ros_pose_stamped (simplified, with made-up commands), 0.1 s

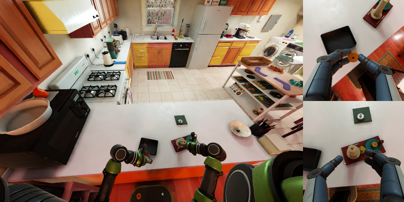R 404 -265 1079, 58 -1 -82, -1 -100 0, 52, tips 0 -35 146, 12 34 147, -12 34 147. L 334 18 1078, 36 -40 -84, -68 -73 5, 15, tips 0 18 145, 12 -14 146, -12 -15 146. Base. Camera 126 11 1809, 69 -5 -72, -6 -100 1
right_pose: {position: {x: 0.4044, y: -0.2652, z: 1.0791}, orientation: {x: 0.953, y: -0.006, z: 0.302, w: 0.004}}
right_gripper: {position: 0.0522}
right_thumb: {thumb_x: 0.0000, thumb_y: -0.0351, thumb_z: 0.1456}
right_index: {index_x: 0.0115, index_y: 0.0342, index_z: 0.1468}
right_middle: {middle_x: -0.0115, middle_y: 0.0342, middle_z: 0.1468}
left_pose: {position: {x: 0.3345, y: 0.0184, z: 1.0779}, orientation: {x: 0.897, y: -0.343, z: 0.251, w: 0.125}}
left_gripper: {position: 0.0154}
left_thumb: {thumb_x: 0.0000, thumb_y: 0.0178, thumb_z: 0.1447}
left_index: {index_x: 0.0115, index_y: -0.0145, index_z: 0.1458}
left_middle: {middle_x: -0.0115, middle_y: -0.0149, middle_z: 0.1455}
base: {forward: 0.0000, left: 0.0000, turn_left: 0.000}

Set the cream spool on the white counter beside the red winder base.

right_pose: {position: {x: 0.4161, y: -0.2606, z: 1.0491}, orientation: {x: 0.953, y: 0.001, z: 0.302, w: 0.002}}
right_gripper: {position: 0.0518}
right_thumb: {thumb_x: 0.0000, thumb_y: -0.0348, thumb_z: 0.1456}
right_index: {index_x: 0.0115, index_y: 0.0339, index_z: 0.1467}
right_middle: {middle_x: -0.0115, middle_y: 0.0339, middle_z: 0.1467}
left_pose: {position: {x: 0.3235, y: 0.0456, z: 1.0780}, orientation: {x: 0.871, y: -0.391, z: 0.268, w: 0.132}}
left_gripper: {position: 0.0001}
left_thumb: {thumb_x: 0.0000, thumb_y: 0.0076, thumb_z: 0.1414}
left_index: {index_x: 0.0115, index_y: -0.0060, index_z: 0.1428}
left_middle: {middle_x: -0.0115, middle_y: -0.0062, middle_z: 0.1422}
base: {forward: 0.0000, left: -0.0001, turn_left: 0.000}
